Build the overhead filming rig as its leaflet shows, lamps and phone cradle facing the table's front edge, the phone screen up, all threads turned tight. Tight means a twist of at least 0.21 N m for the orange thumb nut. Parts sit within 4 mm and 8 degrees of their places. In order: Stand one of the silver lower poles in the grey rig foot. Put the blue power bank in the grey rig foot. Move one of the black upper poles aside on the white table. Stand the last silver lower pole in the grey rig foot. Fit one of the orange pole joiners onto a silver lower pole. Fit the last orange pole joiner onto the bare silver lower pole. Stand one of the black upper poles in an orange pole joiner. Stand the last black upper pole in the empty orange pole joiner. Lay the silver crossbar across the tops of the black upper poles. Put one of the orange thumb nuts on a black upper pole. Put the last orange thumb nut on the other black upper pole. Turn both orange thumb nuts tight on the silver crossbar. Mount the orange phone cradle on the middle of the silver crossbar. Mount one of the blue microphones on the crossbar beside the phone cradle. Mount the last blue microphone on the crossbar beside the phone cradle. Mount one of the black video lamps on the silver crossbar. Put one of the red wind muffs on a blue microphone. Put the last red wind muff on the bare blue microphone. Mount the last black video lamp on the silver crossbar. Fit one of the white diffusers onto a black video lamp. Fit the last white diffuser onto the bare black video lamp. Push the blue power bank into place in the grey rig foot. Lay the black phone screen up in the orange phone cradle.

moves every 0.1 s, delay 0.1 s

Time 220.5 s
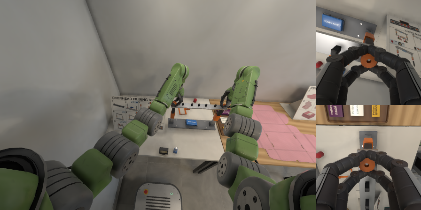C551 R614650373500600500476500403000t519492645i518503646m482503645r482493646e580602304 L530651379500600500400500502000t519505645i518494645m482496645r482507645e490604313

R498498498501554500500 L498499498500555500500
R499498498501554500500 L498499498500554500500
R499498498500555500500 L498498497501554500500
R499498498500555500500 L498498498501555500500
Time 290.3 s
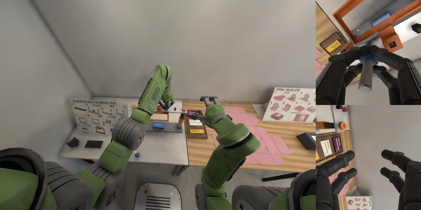C550 R557607337506550586501414550045t518469647i518531647m482531647r482470647e551646252 L515645369512599503421508560000t519509646i518497646m482491645r482507646e475599299

L499509499i502530479m502526485r502478488
L499507499t499486493i501522486m501519490r502484492
L499504498t500496498i500507497m500506498r500495498
Lt500501500i500499500m500499500r500501500
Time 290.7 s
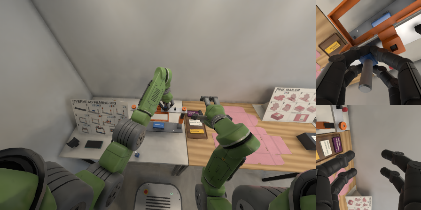C550 R557607337506550586501414550045t518469647i518531647m482531647r482470647e551646252 L515649369512599502421508561000t519509646i518496646m482491645r482507646e475601298

Lt500501500i500499500m500499500r500501500
Lt500502500i500498500m500499500r500502500
Lt500502500m500498500r500502500
Lt500507500i500491500m500494500r500508501
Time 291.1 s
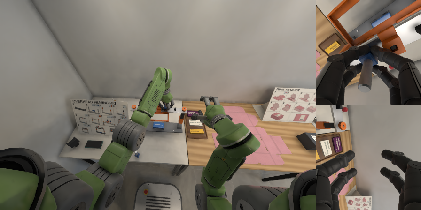C550 R557607337506550586501413550045t518469647i518531647m482531647r482470647e551646252 L515649369512599503421508561001t519511646i518494646m482488646r482508646e475601299

Lt499511500i500484499m500490500r500512500
Lt499512501i500483500m500492501r500513501
Lt499512501i500492500m500497500r500507500
L497498500t500511502i500495501r500501500
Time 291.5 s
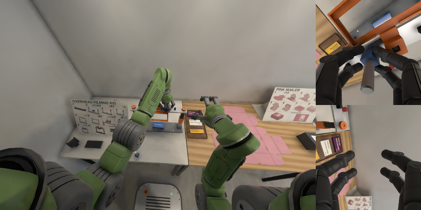C550 R557607337506550586501414550045t518469647i518531647m482531647r482470647e551646252 L515649369512599502421508561020t518517645i518481646m482480646r482520646e474601299

L497491500t500503501i500502500m500503499r500496499
L496483500t501494499i500512496m500511496r500487496
L497474500t501484495i500523491m500522491r500478491
L499467499t500477491i500530486m500529486r500471486
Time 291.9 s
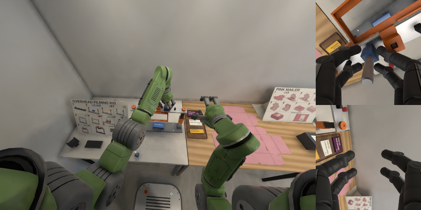C550 R557607337506550586501414550045t518469647i518531647m482531647r482470647e551646252 L514644369512599502421508561017t518518645i518485644m482486644r482514644e475598299

L499464498501500500500t500505503i500492504m500491504r500509504
L496469498502501499500t500512505i500483507m500485506r500515506
L488477499506504497500
L479486500510506496500r500508502
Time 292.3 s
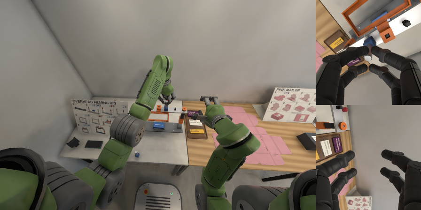C550 R557607337506550586501414550045t518469647i518531647m482531647r482470647e551646252 L514631369513599504421508561010t518515645i518489644m482488645r482512645e475592299

L470494500514508495500t500502500
Re500500500 L468501495515511494500e477533475
L473513481512514496500
L480523466509516498500
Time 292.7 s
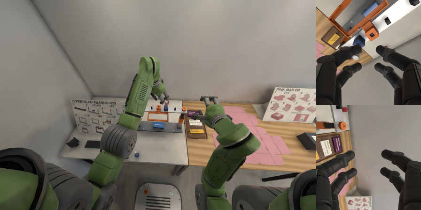C550 R557606337506550586501414550045t518469647i518531647m482531647r482470647e551645252 L502628368523595522432500573024t519520647i518480647m482480647r482520647e464604286

L485524457507517500500
L487522453506518501500
L488517450506518501500
L487515450505516501500
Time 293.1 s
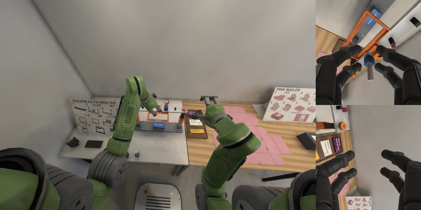C550 R557606337506550586501413550045t518469647i518531647m482531647r482470647e551645252 L496638351530592526453490588025t519521646i518480647m482480647r482520647e456614264

L487519456501512502500
L487527465497508504500
L485536473494503506500
L481542479492498507500
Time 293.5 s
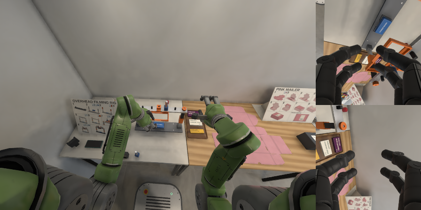C550 R557606338506550586501413550045t518469647i518531647m482531647r482470647e551645253 L490647334530593523468488594025t519520646i518480647m482480647r482520647e452618250

L477543480492495508500
L475542480492494509500
L475541479492493508500
L474541479493493508500
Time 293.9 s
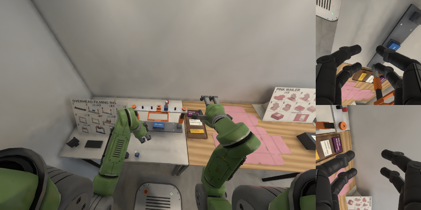C550 R557606338506550586501414550045t518469647i518531647m482531647r482470647e551645252 L479666325518598513462494592025t519521646i518480647m482480647r482520647e451621242

L473540480493493509500
L474539481493493509500
L479534483494494507500
L483527486496496506500
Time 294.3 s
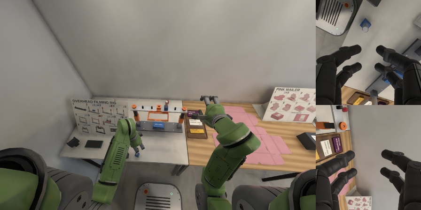C550 R557606338506550586501413550045t518469647i518531647m482531647r482470647e551645253 L469681317507600505454498589025t519521646i518480647m482480647r482520647e450624239

L488518491497497504500
L493511494498498502500
L497504497
L499500499500500501500
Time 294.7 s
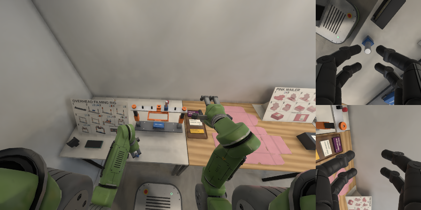C550 R557606338506550586501414550045t518469647i518531647m482531647r482470647e551645252 L463690313500600500450500586025t519521646i518480647m482480647r482520647e450625237

hold
hold
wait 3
L501500500
hold
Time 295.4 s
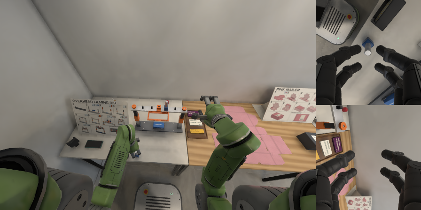C550 R557606338506550586501414550045t518469647i518531647m482531647r482470647e551645252 L463690313500600500450500586025t519521646i518480647m482480647r482520647e450625237

hold
L500500499
L500507499
Re500500499 L500515499e500513500
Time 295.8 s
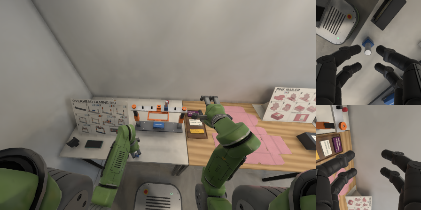C550 R557606338506550586501414550045t518469647i518531647m482531647r482470647e551645252 L463691313500600500450500586025t519521646i518480647m482480647r482520647e450625237

Re500500498 L500519500e500517500
L500519500
L500519499
L500519499
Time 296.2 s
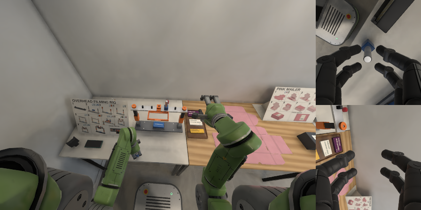C550 R557605338506550586501414550045t518469647i518531647m482531647r482470647e551644252 L464699313500600500450500586025t519521646i518480647m482480647r482520647e450631237

L501518499
L500518499
L500519499
L500518500
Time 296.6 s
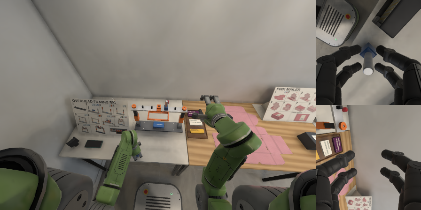C550 R557605338506550586501414550045t518469647i518531647m482531647r482470647e551644252 L464707313500600500450500586025t519521646i518480647m482480647r482520647e450633238

L500510500
L500503499
hold
Lt500497500i500503500m500503500r500497500
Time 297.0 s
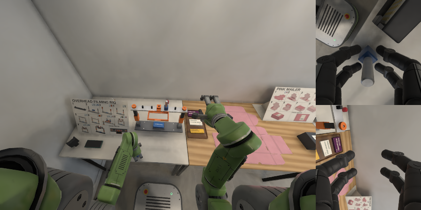C550 R557605338506550586501414550045t518469647i518531647m482531647r482470647e551644252 L464710313500600500450500586025t519521646i518480647m482480647r482520647e450634238

Lt500495500i500505500m500505500r500495500
Li500505500m500505500r500495500
Lt500495500i500505500m500505500r500494500
Lt500495500i500505500m500505500r500494500
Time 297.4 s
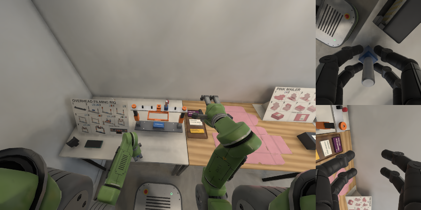C550 R557605338506550586501413550045t518469647i518531647m482531647r482470647e551644252 L464710313500600500450500586015t519515646i518485647m482485647r482515647e450634238

Lt500495500i500505500m500505500r500494500
Lt500495500i500505500m500506500r500494500
Lt500495500i500506500m500506500r500494500
Lt500495500i500506500m500506500r500494500
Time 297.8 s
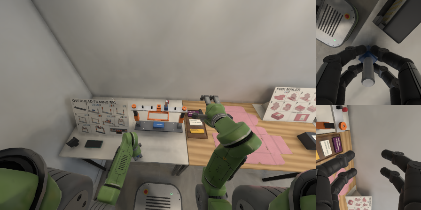C550 R557605338506550586501414550045t518469647i518531647m482531647r482470647e551644252 L464710313500600500450500586005t519510647i518489647m482489647r482510647e450634238

Lt500499500i500502499m500503499r500497499
Lt500491495i500515492m500516492r500484492
Lt500482489i500528483m500528482r500472482
L500498500t500476485i500535477m500535476r500464475
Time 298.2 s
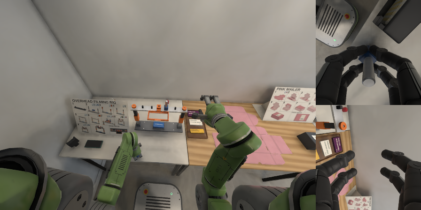C550 R557605338506550586501414550045t518469647i518531647m482531647r482470647e551644252 L464710313500600500450500586000t519507646i518492646m482493646r482507646e450634238

L500492500i500533478r500466476
L500486499t499479487m500532479r500467478
L500483499i500532479
L500483499
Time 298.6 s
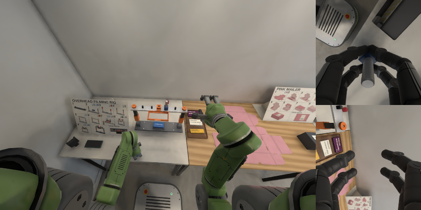C550 R557605338506550586501414550045t518469647i518531647m482531647r482470647e551644252 L464705313500600500450500586000t520506645i518493645m482493645r482506646e450633237

L500489499
hold
hold
hold
L502489506
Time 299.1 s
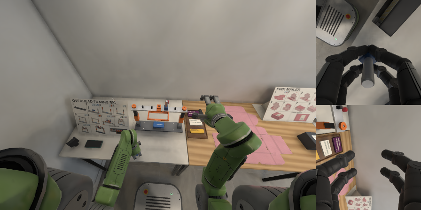C550 R557605338506550586501414550045t518469647i518531647m482531647r482470647e551644252 L464703313500600500450500586000t520506645i518493645m482493645r482506646e450632237

L503477514
L505465521500499500500
L506458525
L507454527500499500500
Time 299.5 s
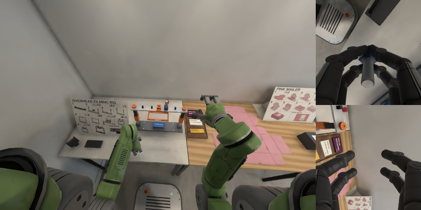C550 R557605338506550586501413550045t518469647i518531647m482531647r482470647e551644252 L465691320500600500449500586000t520506645i518493645m482493645r482506646e452629245

L507454527499499500500
L507453527499499500500
L506453526
L507454527500499501500t498480488i501532479m501532479r501466477e507480534
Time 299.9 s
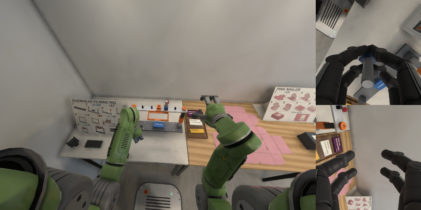C550 R557605338506550586501414550045t518469647i518531647m482531647r482470647e551644252 L468671332500600500448500585000t520506645i518493645m482493645r482506646e454622259

L507455528e508481536
Re500500501 L509455529500498500500e508478537
L510456530e508476537
Re500500501 L510458531500498500500e509471537
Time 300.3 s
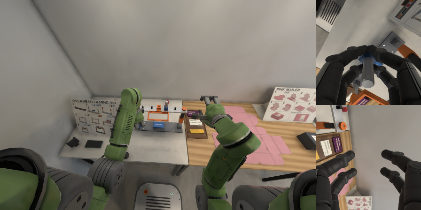C550 R557606338506550586501414550045t518469647i518531647m482531647r482470647e551645252 L472653344499600499446500584000t520506645i518493645m482493645r482506646e458613275

Re500500502 L511458531e509466536
Re500502502 L512458531500498500500e509463535
Re500502502 L513458532501497500500i501532478m501532479r501466477e510461535
L515459532501497500500i501532478m501532479r501466477
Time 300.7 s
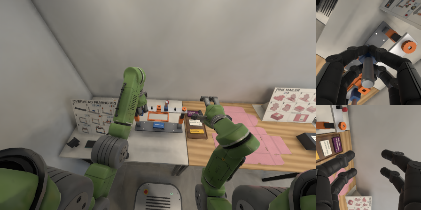C550 R557607337506550586501413550045t518469647i518531647m482531647r482470647e551646252 L477636358499600498443501582000t520506645i518493645m482493645r482506646e462597290

L516461532501497500500i501532478m501532479r501466477
L520467531501495499500i501532479m501532479r501466477
L523478527501494499500i501532479m501532479r501466477
L519505512501495499500t498480488i501532479m501532479r501466477e510504514
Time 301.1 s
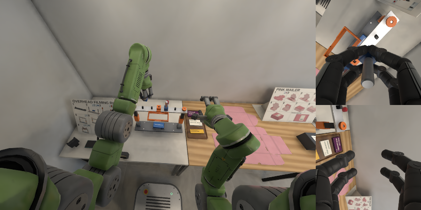C550 R557607337506550586501414550045t518469647i518531647m482531647r482470647e551646252 L485621372499600498438501579000t520506645i518493645m482493645r482506646e467584304

L512531497501496499500i501532479m501532479r501466477e504524497
Re500499499 L506540489501497499500i501532479m501532479r501466477e500531489
L503534489501497498500i501532478m501532479r501466477e499526489
L502524492i501532478m501532479r501466477
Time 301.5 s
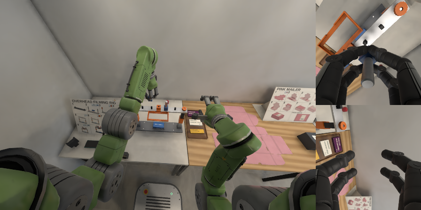C550 R557606337506550586501414550045t518469647i518531647m482531647r482470647e551645251 L490631372500600499434501575000t519506645i518493645m482493645r482506646e468593301

L501516495i502532478m502532479r501467477
Li502532479m502532479r502467477
L500502499i502532479m502532479r502466477
L500499499i502532478m502532479r502466477
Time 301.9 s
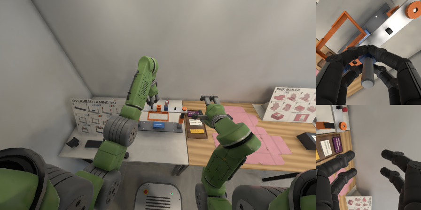C550 R557606337506550586501414550045t518469647i518531647m482531647r482470647e551645252 L491637371501600499433502574000t519506645i518493645m482493645r482506646e468597300

Li502532478m502532479r502466477
Li502532478m502532479r502466477
Li502532478m502532479r502466477
L499499498i502532478m502532479r502466477
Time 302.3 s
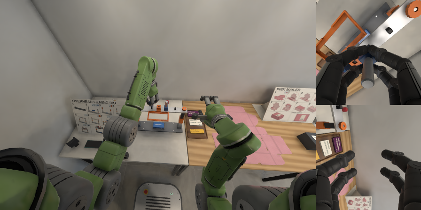C550 R557606337506550586501413550045t518469647i518531647m482531647r482470647e551645252 L491637370501600499433501574000t519506645i518493645m482493645r482506646e468597300

L499499498i502532478m502532479r502466477
Li502532478m502532479r502466477
Li502532478m502532479r502466477
Li502532478m502532479r502466476
Li502532478m502532479r502466476
L499501499i502532479m502532480r502466477
L499504499i502532479m502532480r502466477
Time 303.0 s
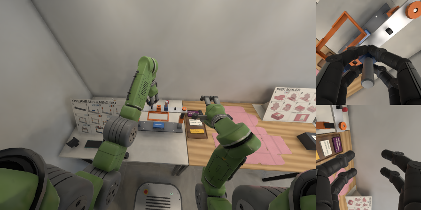C550 R557606337506550586501414550045t518469647i518531647m482531647r482470647e551645252 L491637370501600499433501574000t519506645i518493645m482493645r482506646e468597300

L500506499500499500500i502532478m502532479r502466476
L500506500501499501500i502532479m502532479r502466477
L500507500i502532479m502532479r502466477
L500507499500500500500i502532479m502532479r502466477
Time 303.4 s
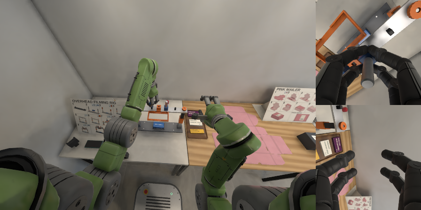C550 R557606337506550586501414550045t518469647i518531647m482531647r482470647e551645252 L491640370501600500433501574000t519506645i518493645m482493646r482506646e468599300

L500506498i502532479m502532479r502466477
L499506499t497480489i502532479m502532479r502466477
L499505499i502532479m502532479r502466477
Li502532479m502532479r502466477
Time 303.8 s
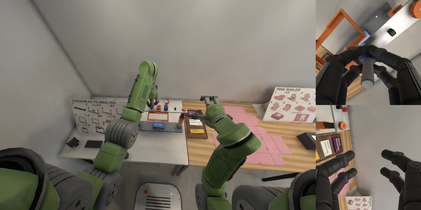C550 R557606337506550586501414550045t518469647i518531647m482531647r482470647e551645252 L491643371501600499433501574000t519506645i518493645m482493646r482506646e468601300

Li502532479m502532479r502466477
Lt498479488i502532479m502532479r502466477
Li502532479m502532479r502466477
L500501499i502532479m502532479r502466477
L500506499i502532479m502532479r502466477
L500509499i502532479m502532479r502466477
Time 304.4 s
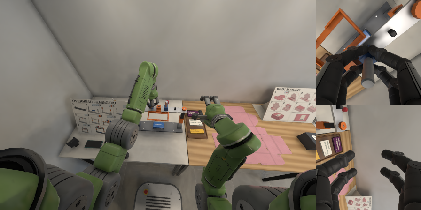C550 R557606337506550586501414550045t518469647i518531647m482531647r482470647e551645252 L491644371501600500433501574000t519506645i518493645m482493646r482506646e468602300

L499509499i502532479m502532479r502466477
L499505499t499489495i501518491m501517491r501481490
Lt500501500i500501500m500501500r500499500
Li500499500m500499500r500501500
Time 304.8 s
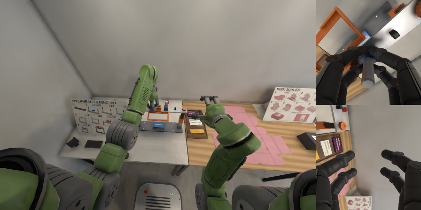C550 R557606337506550586501414550045t518469647i518531647m482531647r482470647e551645252 L491647371501600500433501574000t519507645i518493646m482493646r482507646e468604299

Lt500501500i500499500m500499500r500501500
Lt500501499i500498499m500499499r500501499
Lt500502499i500498499m500498499r500502499
Lt499510500i500491500m500490500r500510500
Lt499513501i500489500m500488500r500513500
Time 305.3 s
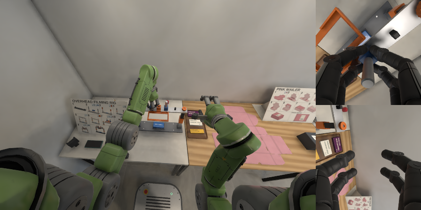C550 R557606337506550586501414550045t518469647i518531647m482531647r482470647e551645252 L491647371501600499433501574004t519510645i518490645m482490645r482510646e468604300

Lt499510501i500490501m500490501
Lt500503501i500496501r500504500
L500495498m500494502r500500501
L501487498
